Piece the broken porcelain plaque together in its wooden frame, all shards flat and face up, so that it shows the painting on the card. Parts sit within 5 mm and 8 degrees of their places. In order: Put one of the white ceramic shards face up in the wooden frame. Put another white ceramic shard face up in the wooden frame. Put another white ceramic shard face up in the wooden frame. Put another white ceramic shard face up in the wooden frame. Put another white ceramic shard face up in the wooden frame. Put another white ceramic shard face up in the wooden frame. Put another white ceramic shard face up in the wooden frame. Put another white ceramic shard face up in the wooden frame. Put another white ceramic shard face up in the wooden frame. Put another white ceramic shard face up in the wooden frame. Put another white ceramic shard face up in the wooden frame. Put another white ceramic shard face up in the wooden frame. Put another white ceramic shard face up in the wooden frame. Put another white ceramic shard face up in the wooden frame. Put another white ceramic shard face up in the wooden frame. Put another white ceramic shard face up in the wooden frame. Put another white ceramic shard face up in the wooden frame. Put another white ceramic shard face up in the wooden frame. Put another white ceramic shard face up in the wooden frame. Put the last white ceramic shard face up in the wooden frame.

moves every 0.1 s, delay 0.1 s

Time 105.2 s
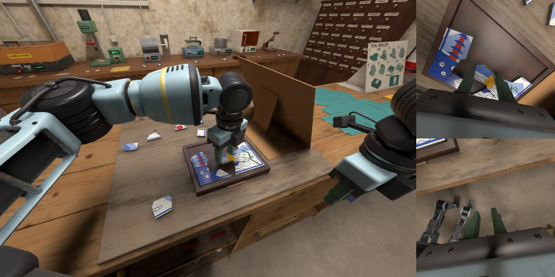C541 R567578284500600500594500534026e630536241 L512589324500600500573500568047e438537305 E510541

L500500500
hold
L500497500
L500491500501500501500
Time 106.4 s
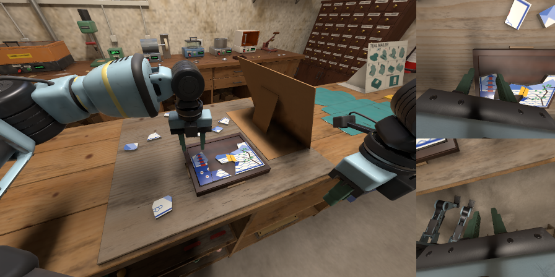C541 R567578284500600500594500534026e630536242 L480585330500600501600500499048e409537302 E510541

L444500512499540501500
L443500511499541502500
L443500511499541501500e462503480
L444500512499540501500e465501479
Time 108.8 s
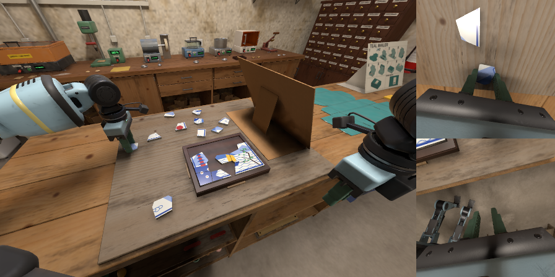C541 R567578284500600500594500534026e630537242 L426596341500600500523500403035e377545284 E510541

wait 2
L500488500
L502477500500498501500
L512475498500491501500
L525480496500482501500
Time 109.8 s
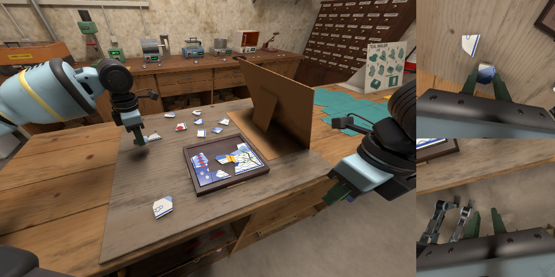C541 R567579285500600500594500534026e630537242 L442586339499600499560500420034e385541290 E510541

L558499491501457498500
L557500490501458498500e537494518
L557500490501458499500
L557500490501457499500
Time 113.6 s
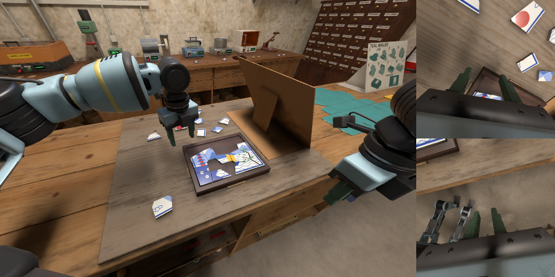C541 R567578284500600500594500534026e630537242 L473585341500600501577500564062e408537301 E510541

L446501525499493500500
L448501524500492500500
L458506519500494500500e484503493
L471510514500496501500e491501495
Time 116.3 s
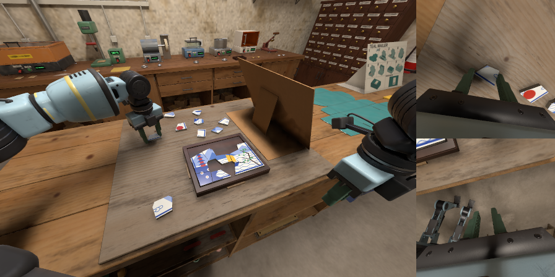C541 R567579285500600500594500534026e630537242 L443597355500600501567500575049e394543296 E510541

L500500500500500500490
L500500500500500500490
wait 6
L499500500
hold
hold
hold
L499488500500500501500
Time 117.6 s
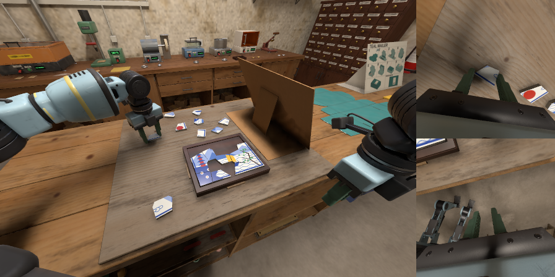C541 R567579285500600500594500534026e630537242 L442597355500600501567500575049e394543296 E510541

L500477500501501501500
L505474499501509501500
L510480497500518501500
L517488495499530500500e507491503
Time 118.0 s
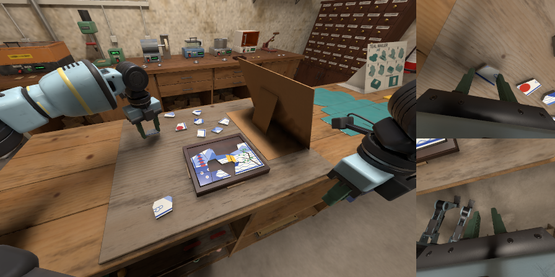C541 R567579285500600500594500534026e630537242 L443589355499600501571500571049e394541296 E510541

L522497493499538500500
L524500493499542500500
L525500493499543500500
L524500493499542501500
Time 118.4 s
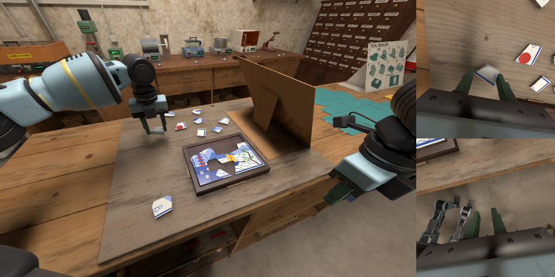C541 R567578284500600500594500534026e630536242 L451585352500600502596500526049e398538297 E510541

L524500492500542501500e513499506
L524500492499543500500e512499505
L524500492499543500500e513498505
L524500493499542500500
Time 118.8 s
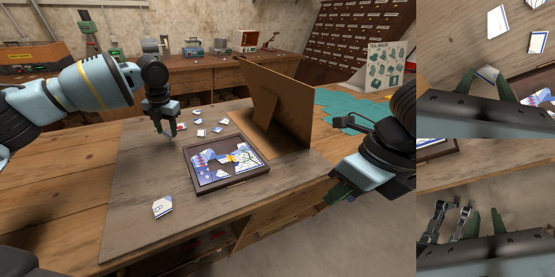C541 R567578284500600500594500534026e630537242 L462586349500600501593500463049e403538300 E510541

L524499493500542500500
L523501492500543501500
L524500492500543501500
L524500493499542501500e518498505
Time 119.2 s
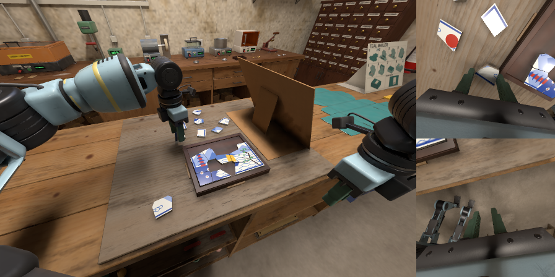C541 R567579284500600500594500534026e630537242 L472586346501600501553500415049e409539302 E510541

L524500493499542501500
L524500493500543500500
L524501492500543500500
L524499493500543501500
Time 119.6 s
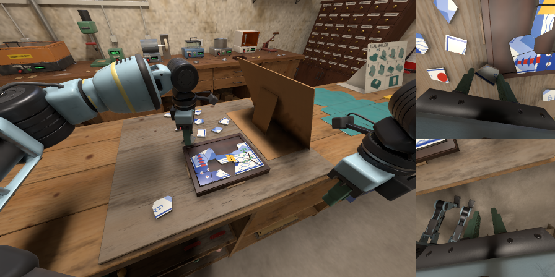C541 R567579284500600500594500534026e630537242 L482586343500600500492500400049e417540304 E510541

L523500493500541501500e518498503
L518503494500534501500
L513504496500524500500
L507502498500513500500
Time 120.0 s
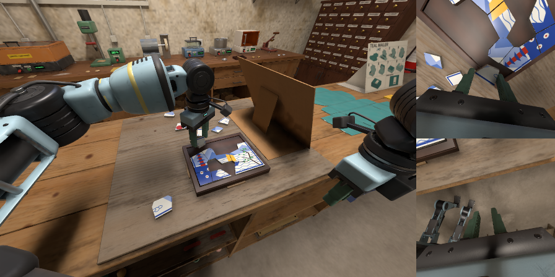C541 R567578284500600500594500534026e630536242 L492586339500600500438500421049e424539305 E510541

hold
L500500500
hold
hold
L501502499
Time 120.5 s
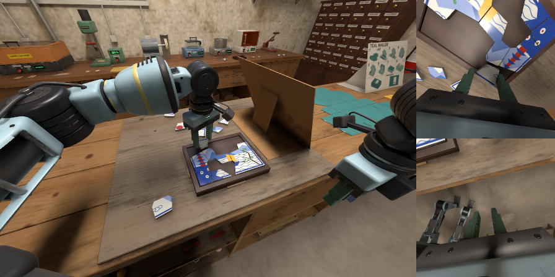C541 R567578284500600500594500534026e630536242 L494587339500600500430500429049e426540305 E510541

L501503499
L501503499
hold
L500505500
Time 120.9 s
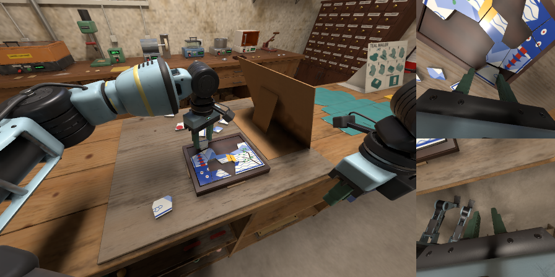C541 R567578284500600500594500534026e630536242 L494588339500600500430500429049e426540306 E510541

L500509500
L501508500499500500500
L502503501
hold
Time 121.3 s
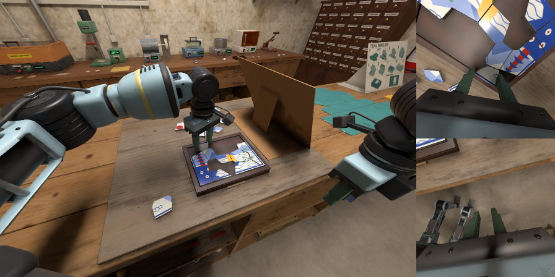C541 R567578284500600500594500534026e630536241 L494590339500600500430500429049e426542306 E510541

hold
L500500500
hold
L500500500500500500510
L500500500500500500507
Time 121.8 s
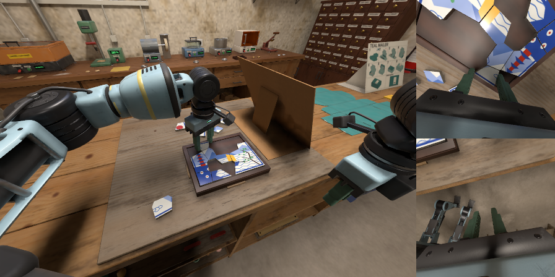C541 R567578284500600500594500534026e630536242 L495591339500600500430500429056e426542306 E510541

hold
hold
L500499500
L500492500501500500500
L499485499501501500506
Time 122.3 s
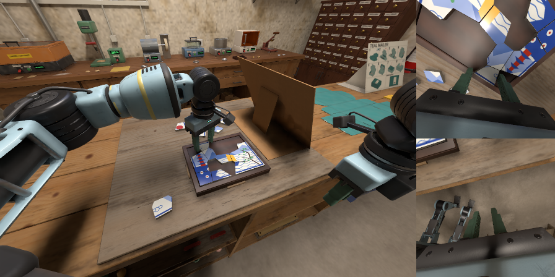C541 R567578284500600500594500534026e630536242 L495590339500600500430500429056e426542306 E510541

L495485490501503501500
L489491480500506500500e482492497
L483496467500511500500
L478499458499515500500
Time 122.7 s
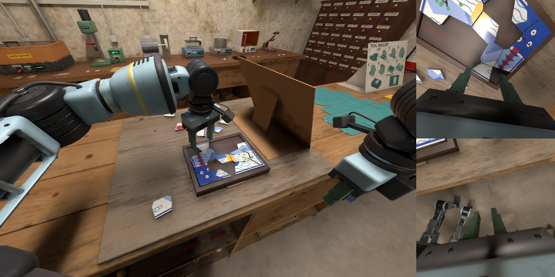C541 R567578284500600500594500534026e630536241 L492585335499600501426500432062e423539305 E510541

L476500453499516500500
L475501452499516500500
L476501452499516500500e470501490
L476500452499516500500e472499489
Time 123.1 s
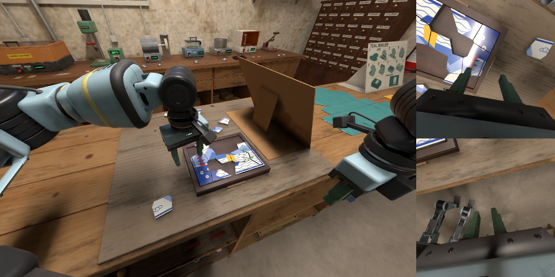C541 R567578284500600500594500534026e630537241 L483585315500600501413501451062e408540302 E510541

L476499453499516500500e472498488
L476501454498515500500
L481507462498512500500
L486511473499509500500
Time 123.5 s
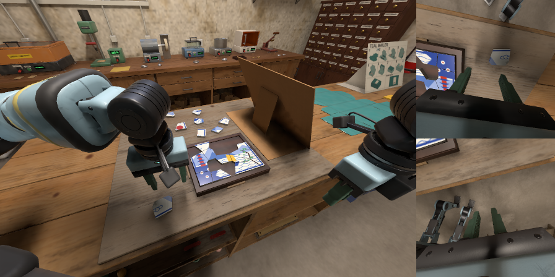C541 R567578284500600500594500534026e630537242 L472585295501600501404501472062e396540297 E510541

L493508486499505501500
L498503495499502501500
hold
hold
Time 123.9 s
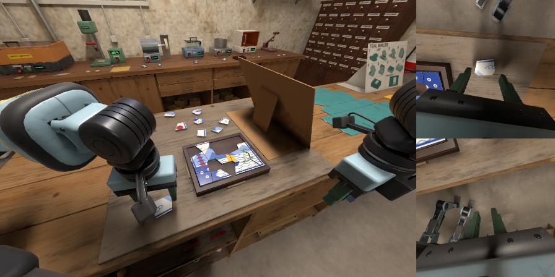C541 R567578284500600500594500534026e630537242 L469588288500600500402500480062e393541295 E510541

L500509500
L500517499
L500518499
L500514500
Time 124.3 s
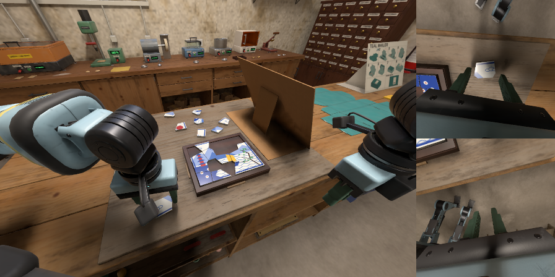C541 R567578284500600500594500534026e630537242 L469592288500600499402500480062e393544295 E510541

L500508500
hold
hold
L501500500500500499460
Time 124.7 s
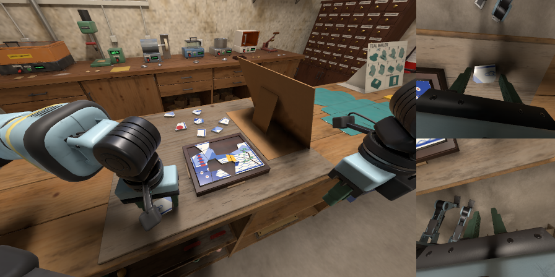C541 R567578284500600500594500534026e630537242 L469596288500600500402500480062e393546295 E510541

L500500500500500499460
L500500500500500500460
L500500500500500501460
L500500500500500500490
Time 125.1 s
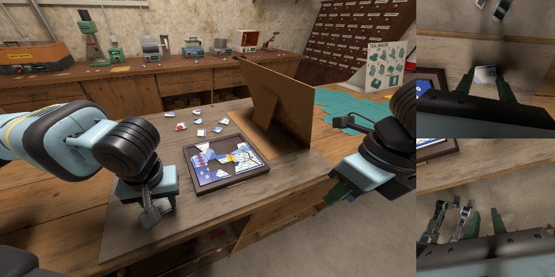C541 R567578284500600500594500534026e630537242 L469596288500600500402500480048e393546295 E510541

L500500500500500500490
L500500500500500500490
hold
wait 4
L500488500501500500500
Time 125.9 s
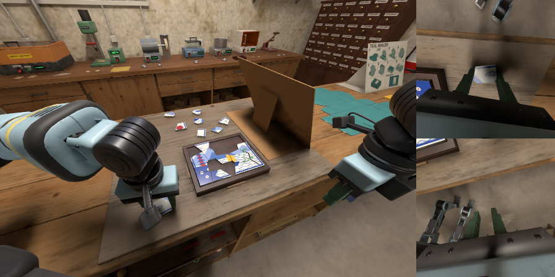C541 R567578284500600500594500534026e630537242 L469596288500600500402500480048e393546295 E510541

L500477501501499500500e502485500
L504475506501491500500e506483502
L509480512500481500500e509486504
L514488519500470500500e514489506
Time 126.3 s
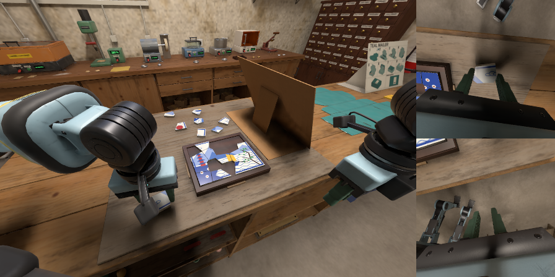C541 R567578284500600500594500534026e630536242 L469588288500600501403500475048e394540295 E510541

L517496525500461500500e518494508
L519501527500456500500e518498509
L519501526500456499500e520498508
L520499526501456499500e518495507
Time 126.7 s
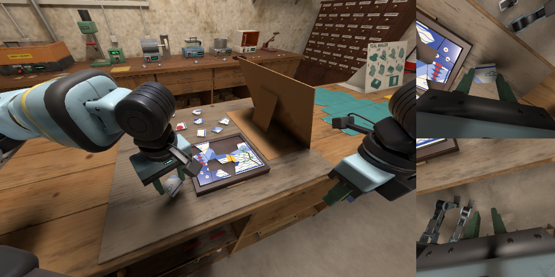C541 R567578284500600500594500534026e630537242 L476585298499600500430499429048e401538299 E510541

L519500527501456499500e521496507
L519500527501456500500e521497507
L519500527501456499500e522496506
L520499527501456499500e520495505
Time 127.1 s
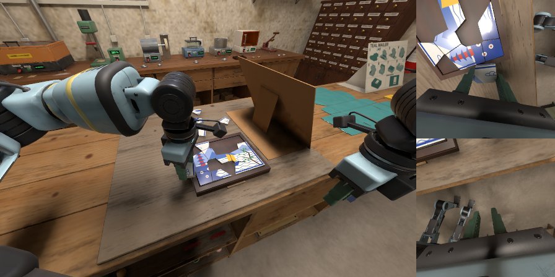C541 R567578284500600500594500534026e630536241 L485585311499600500496500400048e412535302 E510541

L519500527501456499500e522497505
L519501526501456499500e524498505
L520500526501457499500e524497504
L520499526501457499500e524496503
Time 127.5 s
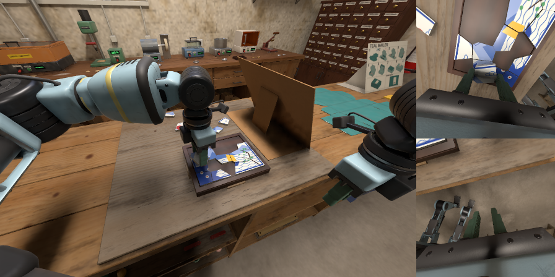C541 R567578284500600500594500534026e630537242 L493585321499600500551500414048e419535304 E510541

L519499527501456499500e527496503
L519500527501456499500
L518501526501458500500
L515503521501465500500
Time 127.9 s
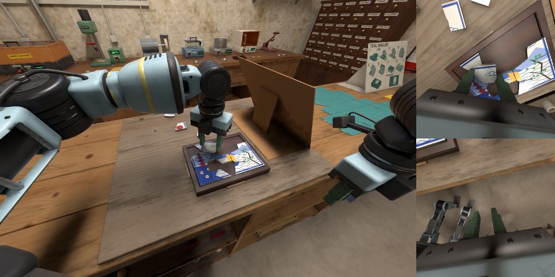C541 R567578284500600500594500534026e630536242 L501585333500600500593500463048e431534305 E510541

L511504515501475499500
L506503507501487499500
L502501502
hold
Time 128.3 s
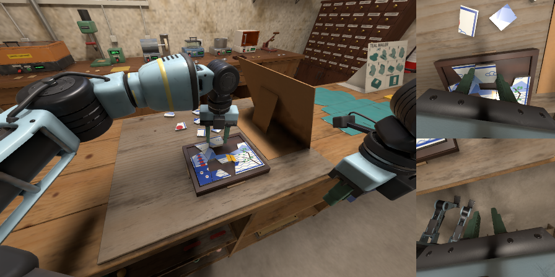C541 R567578284500600500594500534026e630536242 L506586340500600500600500501048e438535305 E510541

L500500500500500500500
hold
L500501499
L500503499
L500506499
L500508500
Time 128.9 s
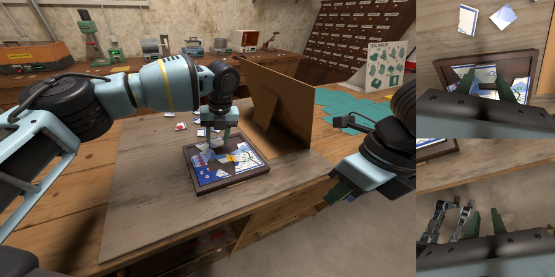C541 R567578284500600500594500534026e630536242 L506587340500600500600500502048e438536305 E510541

L499506500
hold
L499500500
L498500500e499497500
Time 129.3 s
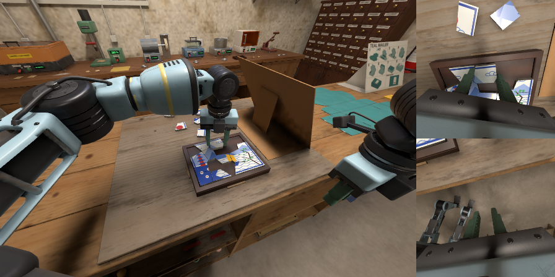C541 R567578284500600500594500534026e630536241 L506589339500600500600500502048e438537306 E510541

Le500496500
hold
hold
hold
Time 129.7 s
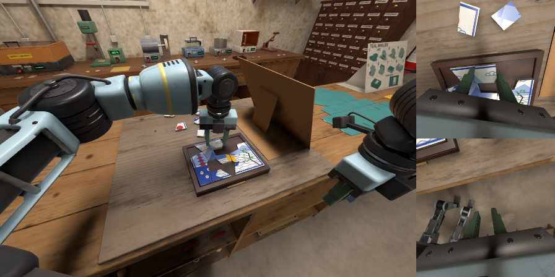C541 R567578284500600500594500534026e630537242 L506590340500600500600500502048e437536305 E510541

hold
L500499500500500500510
L500500500500500500506
L500500500
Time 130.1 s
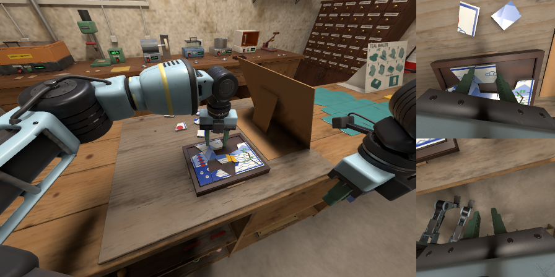C541 R567579284500600500594500534026e630537242 L506590340500600500600500502057e437536305 E510541

hold
L500499500
L500494500
L499489499501500500500
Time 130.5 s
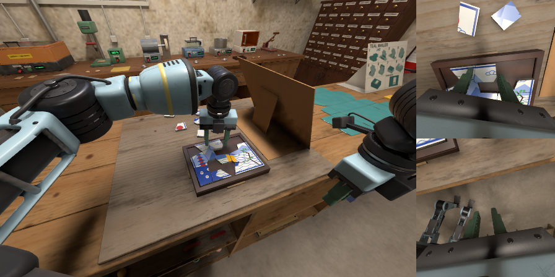C541 R567579284500600500594500534026e630537242 L506589340500600500600500502054e438536305 E510541

L494489492
L487491484
L478492474
Re499500500 L473492466e461493496
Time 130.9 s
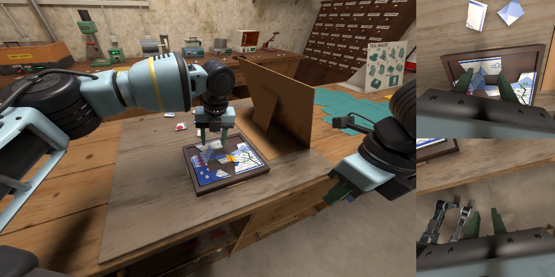C541 R567579284500600500594500534026e630537242 L502585335500600501600500502054e433534305 E510541

L470492462499500499500e461492494
L470491461e462493492
L470490462e464492490
L471492463498500501500
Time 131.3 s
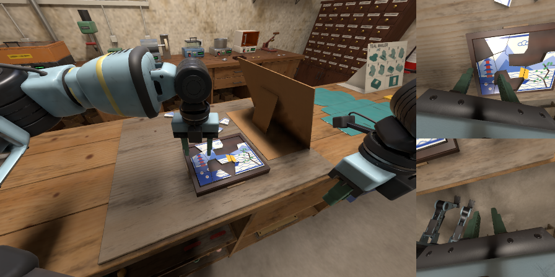C541 R567578284500600500594500534026e630536241 L489581319501600501600499502054e417531303 E510541

L476492469
L483494478
L491497488
hold
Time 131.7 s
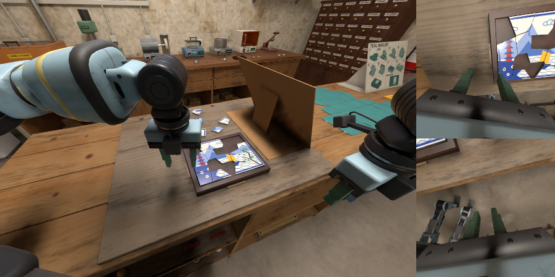C541 R567578284500600500594500534026e630536241 L480578307500600500600500501054e405529299 E510541

hold
hold
B500500499
B502499491
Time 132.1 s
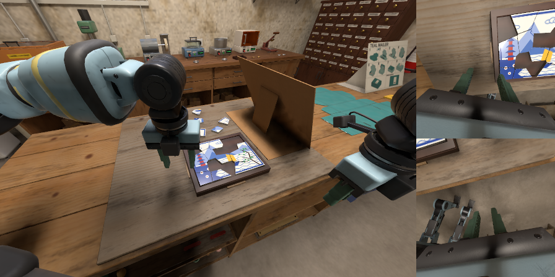C541 R567578284500600500594500534026e630536241 L480578306500600500600500502054e405529299 E510541

B505497478
B508496462
B511494448
B513492437
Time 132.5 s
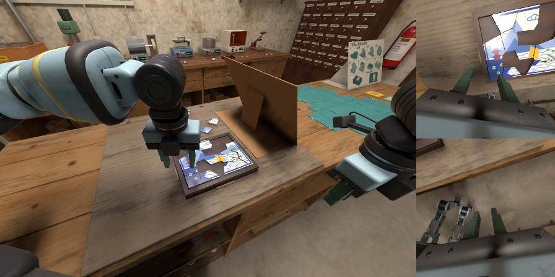C541 R567578284500600500594500534026e629536244 L480578306500600500600500501054e402529296 E510541

L500500500 B514491431
B515492429
B514492431
B513493438
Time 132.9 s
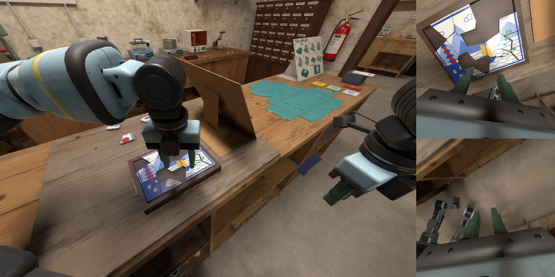C541 R567578284500600500594500534026e630536241 L480578306500600500600500502054e405529298 E510541

B511494448
B508495461
B505497476
hold
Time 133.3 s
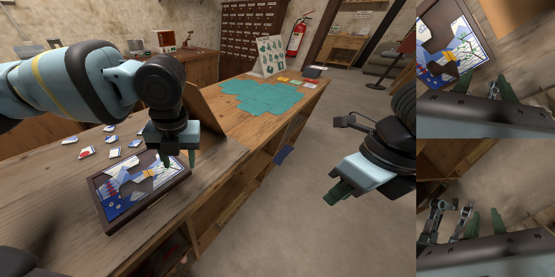C541 R567578284500600500594500534026e629536242 L480578306499600500600501502054e403529297 E510541

hold
hold
hold
hold
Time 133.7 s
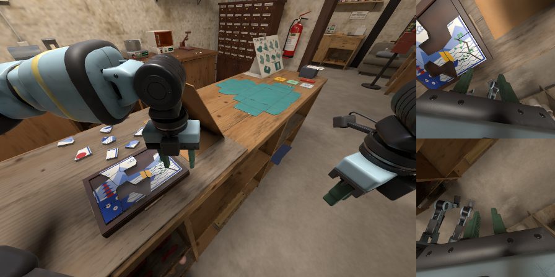C541 R567578284500600500594500534026e630536241 L480578306500600500600500502054e405529299 E510541

E505500
E524500
E554500
E582500
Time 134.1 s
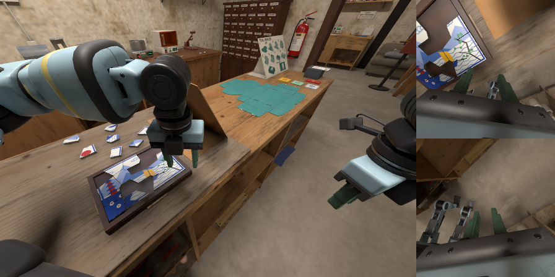C541 R570578281500600500596500530026e631536235 L484578307500600500600500497054e408529303 E513541

E595500
E586500
E558500
hold
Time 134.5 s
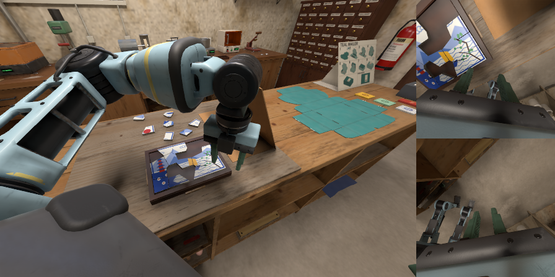C541 R584578251500600500600500493026e624536186 L514578307500600500592500460054e442529331 E534541

hold
hold
hold
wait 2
L494501511501503500506
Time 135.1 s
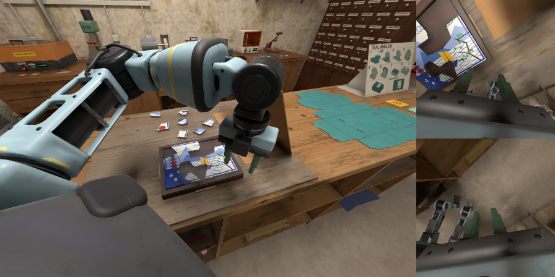C541 R586578246500600500599500486026e621536178 L519578306500600500589500454054e449529335 E538541

L488502523501506499500
L481504536500509499500
L476505545500511500500
L474505550500512501500
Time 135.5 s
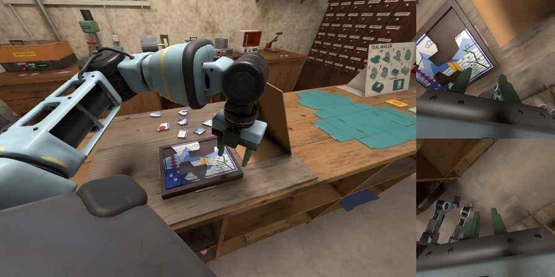C541 R586578246500600500599500486026e621536178 L513579318501600501584500446060e437533336 E538541

L473505550500513501500e468508499
L474504550500513501500e470504497
L474505549500513501500
L474506549500513501500
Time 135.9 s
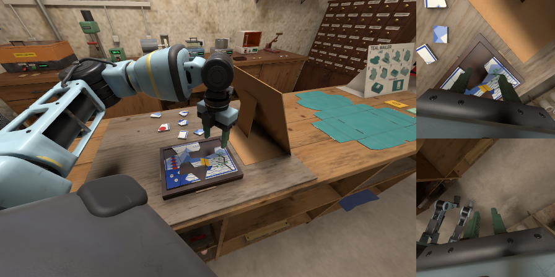C541 R586578246500600500599500486026e621536178 L502582339500600500572500431060e425536335 E538541

L474504550501513500500
L473505550501513500500
L473504550500513501500
L474505549500513501500e496501500
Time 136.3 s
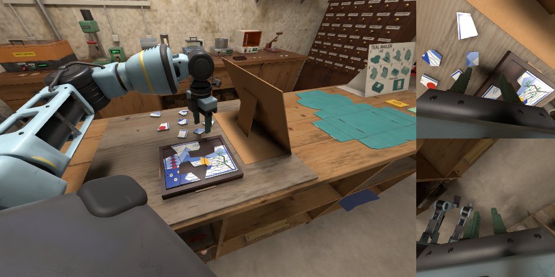C541 R586578246500600500599500486026e621536178 L492583358501600500559500420060e419539334 E538541

L474504550501513501500e499499500
L474501550501513501500e505499501
L474501549500513501500
L474500549500513500500
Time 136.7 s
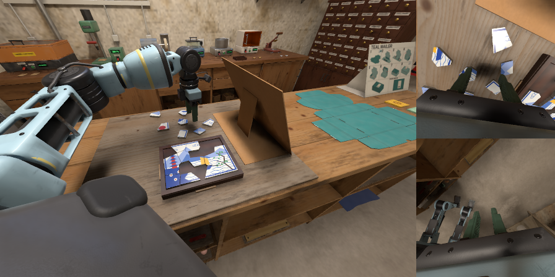C541 R586578246500600500599500486026e621536178 L479585382500600500541500409060e420539335 E538541

L475501548500512500500
L480505539501510501500
L487510528501508501500
L494508515
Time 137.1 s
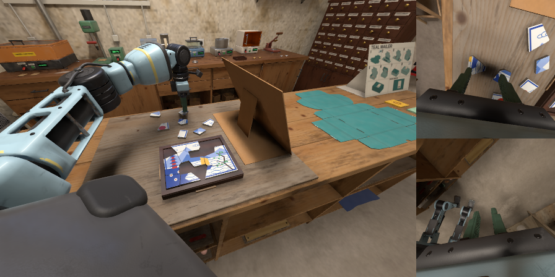C541 R586578246500600500599500486026e621536178 L469586399500600499527499404060e427540336 E538541

L499503506
hold
hold
L501508500
